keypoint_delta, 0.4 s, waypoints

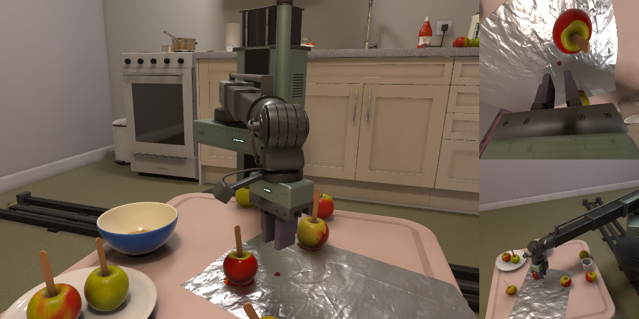R 65 264 509, 0 100 0, -60 0 80, 20. Base. Camera 337, 0 25 97, 100 0 0

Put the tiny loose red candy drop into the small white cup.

R500558500 B500500500
